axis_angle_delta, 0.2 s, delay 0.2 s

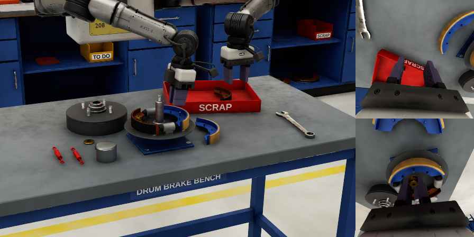R 601 16 125, 0 -14 -99, 100 -1 0, 17. L 553 243 154, 0 0 -100, 0 -100 0, 46. Base. Camera 2049 -641 682, -85 39 -36, 41 91 1

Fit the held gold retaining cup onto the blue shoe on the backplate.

right position: 0.0 0.0 -0.4; gripper: 0.0
left position: 0.0 0.0 0.0
base: 0.0 0.0 0.0
